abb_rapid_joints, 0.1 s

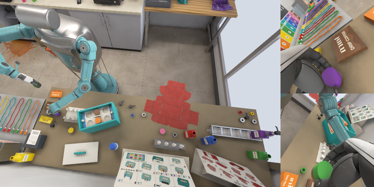R joints 106 50 -103 112 114 -50 -36, 420 -120 263, 0 0 -100, 3 100 0, 40, tips 15 18 124, 21 73 125, 4 74 125. L joints 50 5 -44 56 52 -56 -36, 565 16 29, 0 0 -100, -49 87 0, 47, tips 16 -15 125, 21 -78 126, 4 -77 125. Torso joints 326. Base. Camera 526 853 1205, -35 -15 -93, -38 92 -1
T_ROB_R: MoveAbsJ [105.8,50.0,-103.2,112.3,114.0,-50.0,-35.6], vmax, fine, tool0;
T_ROB_R: g_MoveTo 39.9;
T_ROB_R: Set_thumb [14.8,18.4,124.5];
T_ROB_R: Set_index [21.4,73.0,125.0];
T_ROB_R: Set_middle [4.4,73.7,125.0];
T_ROB_L: MoveAbsJ [49.5,4.8,-43.7,55.6,51.9,-56.0,-35.9], vmax, fine, tool0;
T_ROB_L: g_MoveTo 47.0;
T_ROB_L: Set_thumb [15.6,-15.4,124.8];
T_ROB_L: Set_index [21.0,-77.6,125.6];
T_ROB_L: Set_middle [4.1,-77.1,125.5];
Set_torso [325.8];
Set_base [0.0,0.0,0.0];

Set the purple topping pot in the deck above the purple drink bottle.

T_ROB_R: g_MoveTo 25.4;
T_ROB_R: Set_thumb [15.2,22.5,124.1];
T_ROB_R: Set_index [21.2,71.1,124.8];
T_ROB_R: Set_middle [4.5,72.5,125.2];
T_ROB_L: g_MoveTo 38.5;
T_ROB_L: Set_thumb [15.5,-19.4,124.8];
T_ROB_L: Set_index [21.0,-72.0,125.6];
T_ROB_L: Set_middle [4.1,-72.0,125.5];
Set_base [-0.1,0.1,0.0];
